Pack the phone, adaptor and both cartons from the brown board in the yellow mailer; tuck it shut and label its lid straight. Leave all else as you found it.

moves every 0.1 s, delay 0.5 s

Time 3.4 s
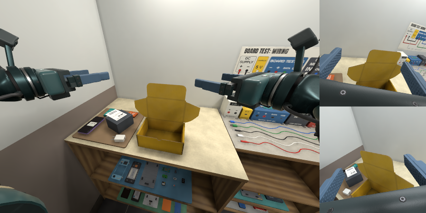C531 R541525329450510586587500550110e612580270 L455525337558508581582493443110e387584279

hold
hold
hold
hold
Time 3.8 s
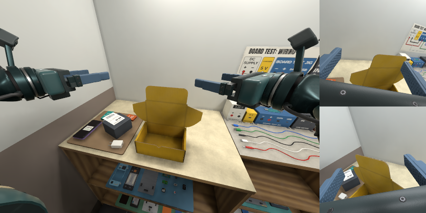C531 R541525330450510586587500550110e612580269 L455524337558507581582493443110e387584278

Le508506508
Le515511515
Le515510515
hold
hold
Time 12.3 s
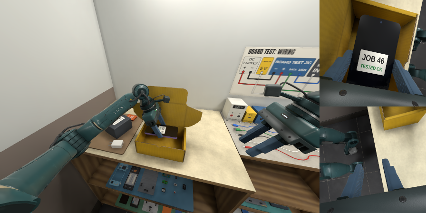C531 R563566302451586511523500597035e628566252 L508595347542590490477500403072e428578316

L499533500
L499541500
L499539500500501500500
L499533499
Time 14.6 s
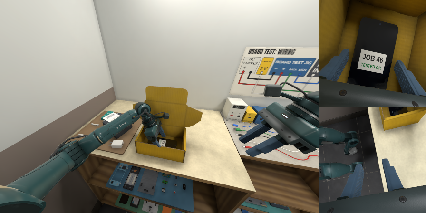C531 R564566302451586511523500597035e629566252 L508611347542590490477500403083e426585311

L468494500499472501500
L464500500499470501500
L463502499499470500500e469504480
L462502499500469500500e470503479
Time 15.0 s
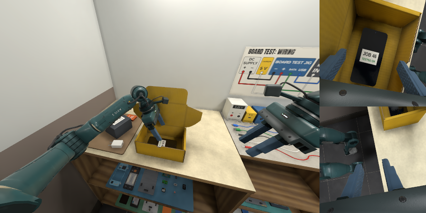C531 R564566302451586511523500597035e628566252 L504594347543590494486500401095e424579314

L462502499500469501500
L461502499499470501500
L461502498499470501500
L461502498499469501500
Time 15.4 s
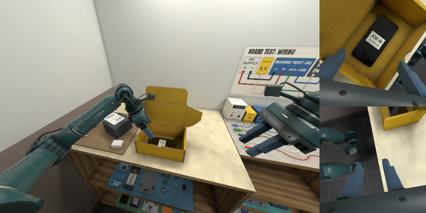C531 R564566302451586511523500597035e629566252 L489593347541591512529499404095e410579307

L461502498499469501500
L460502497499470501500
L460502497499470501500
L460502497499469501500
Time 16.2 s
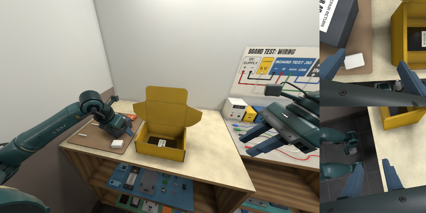C531 R564566302451586511523500597035e629566252 L456594346515592538594500465095e388574290

hold
L500500500500500500500
hold
L501509503500499500500
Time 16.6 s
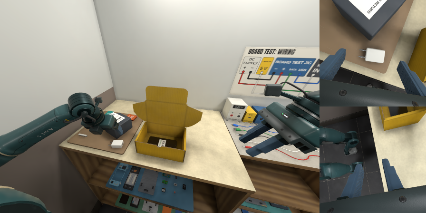C531 R564566302451586511523500597035e628566252 L445595345503592540600500492095e384571285

L502524507500498500500
L502533509500497500500
L502533509500497500500
L502529506500498500500
L501524503
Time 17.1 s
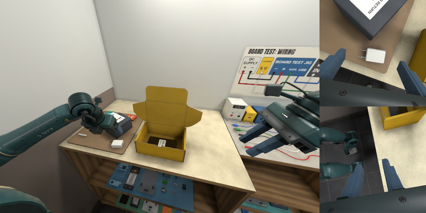C531 R564566302451586511523500597035e628566252 L445596345503592540600500492095e384571285

L500520501
L500518500
L500513500
L500506500
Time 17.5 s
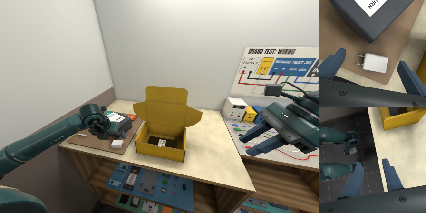C531 R564566302451586511523500597035e628566252 L447610348501592539600500496095e386576284

hold
hold
L500500500500500500460
L500500500500500500460
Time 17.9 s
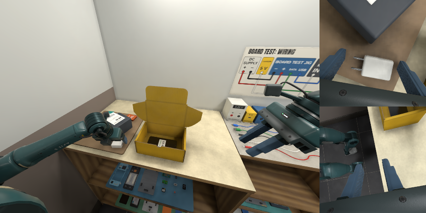C531 R564566302451586511523500597035e628566252 L447617349501592539600500496095e386578283

L500500500500500500460
L500500500500500500460
L500500500500500500460
L500500500500500500460
L500500500500500500490
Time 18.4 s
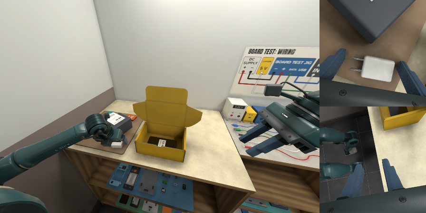C531 R564566302451586511523500597035e628566252 L447617349501592540600500496087e386578283

L500500500500500500490
L500500500500500500490
hold
hold
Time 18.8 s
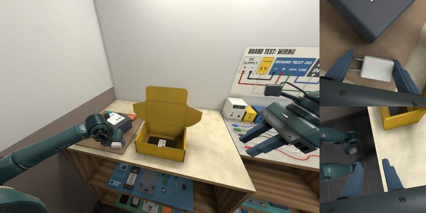C531 R564566302451586511523500597035e628566252 L447617349501592540600500496070e386578283

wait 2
L500484500
L500467500
L502455500
L507453500
L518461500500501500500
L531474500500502500500e525503530
L544487500500504500500e528498533
L552495501500505499500e530491534
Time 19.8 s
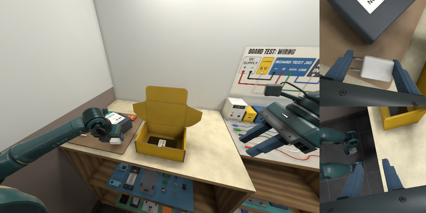C531 R564566302451586511523500597035e628566252 L447606349501592540600500496070e387576286

L556499501500505499500e532486534
L558500500500505499500e534483533
L557501500500505500500e540485531
L557501500500505500500e542489527
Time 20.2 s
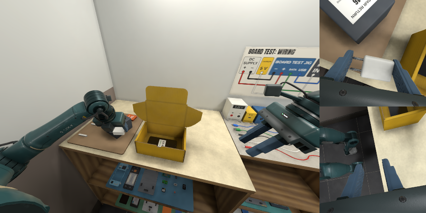C531 R564566302451587511523500597035e629566252 L459594349502592540600501493070e396575298

L558500500500505499500e545489524
L557500500500505499500
L557500500500505499500
L553501500500504499500
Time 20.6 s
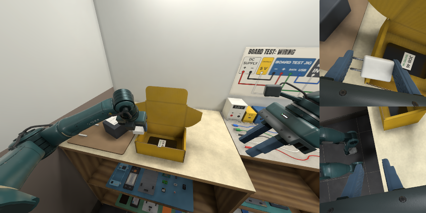C531 R564566302451587511523500597035e628566252 L483594349505592539599501486070e411569312

L533500499500503500500
L512500499
hold
L499500500
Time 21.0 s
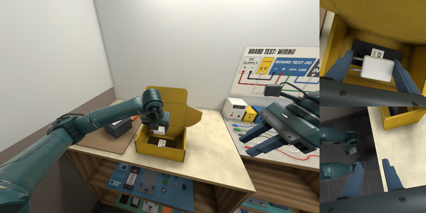C531 R564566302451587511523500597035e628566252 L508594349508592539598500479070e432566321

hold
hold
L500515500
L500531500
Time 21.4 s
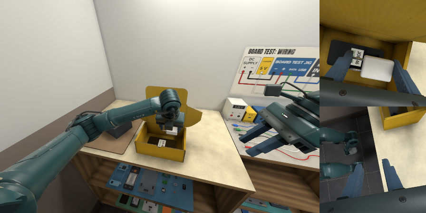C531 R564566302451587511523500597035e629566252 L516594348509592539597501476070e440566322

L500539499
L500536499
L500530499
L500523500
L500516500
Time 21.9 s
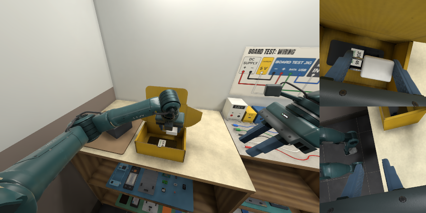C531 R564566302451586511523500597035e628566252 L516598348509592538597500476070e439569321

L500510500
L500505499
L500502500500500500511
hold
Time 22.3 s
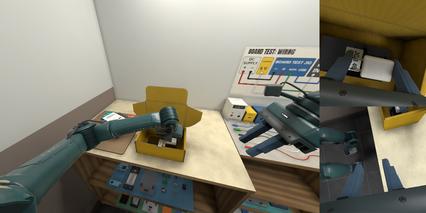C531 R564566302451586511523500597035e628566252 L517612348509592538597500476070e438575319

L500500500
hold
hold
hold
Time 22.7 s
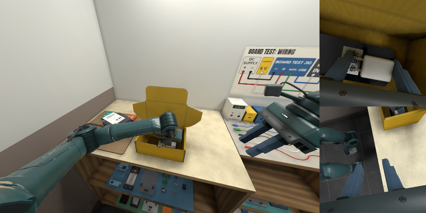C531 R564566302451586511523500597035e628566252 L517616348509592538597500476070e437576318

L500477500
L499454500500500500491
L496446500
L490453500
L475466503501499500500
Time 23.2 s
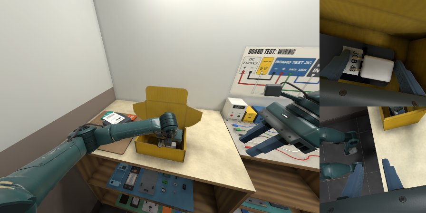C531 R564566302451586511523500597035e628566252 L517616348509592538597500476081e437576318

L460479505
L450489507501499499500
L446493508502499499500
L445495508502498500500
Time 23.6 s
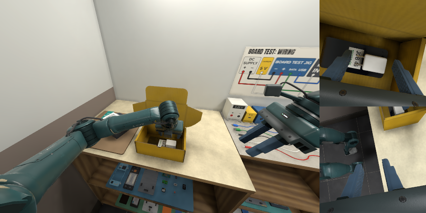C531 R564566302451586511523500597035e628566252 L515599348509592539597500476072e437568321

L446496510
L447497513501499500500
L448498517502499500500
L451499521502499500500
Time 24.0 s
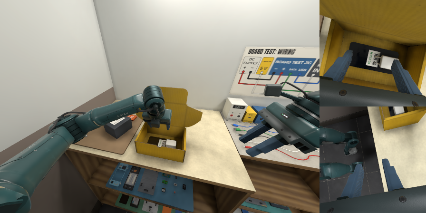C531 R564566302451586511523500597035e629566252 L498590350510591540597500478072e419565317

L453501524502499500500
L454502527502498500500
L455503530502498500500
L457504534502499500500
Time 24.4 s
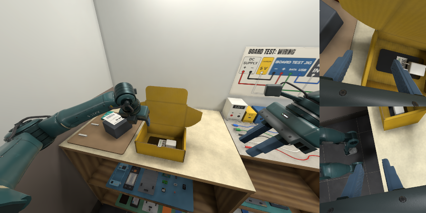C531 R564566302451586511523500597035e628566252 L475589355509590543598500479072e400563307

L458506536502499500500
L459507538502499500500
L459507539502499500500
L460506539502499500500
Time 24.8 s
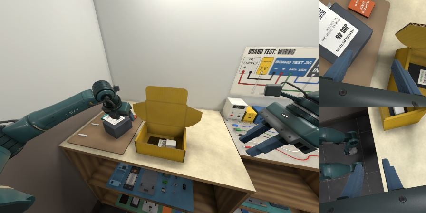C531 R564566302451586511523500597035e629566252 L455589366508589545598500481072e391561298

L460506539503499500500
L461507539503498499500
L461507539
L461507539502499500500
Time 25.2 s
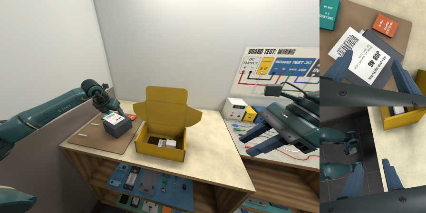C531 R564566302451586511523500597035e628566252 L437592382508588547598500482072e390561297

L464506536502499500500
L478504523
hold
hold
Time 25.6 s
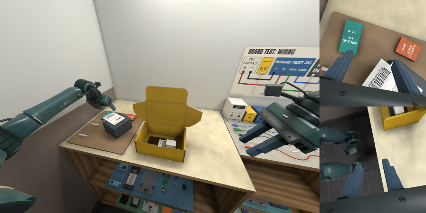C531 R564566302451586511523500597035e629566252 L420595399508586550599500484072e395561302

L501500500
L501503501
L504514504
L508525507500501500500
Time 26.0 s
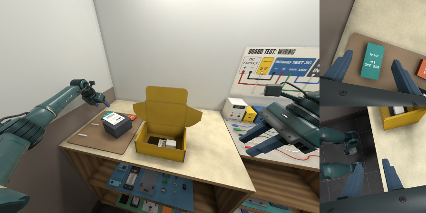C531 R564566302451587511523500597035e628566252 L407597411508585551599499485072e402560309

L509530509500502500500
L507528507
L505523504
L503519502
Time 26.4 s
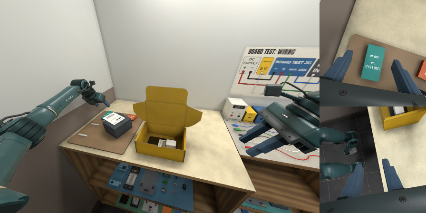C531 R564566302451586511523500597035e628566252 L408598412508585552599500485072e403561309

L501517501
L500515500
L500508500
hold
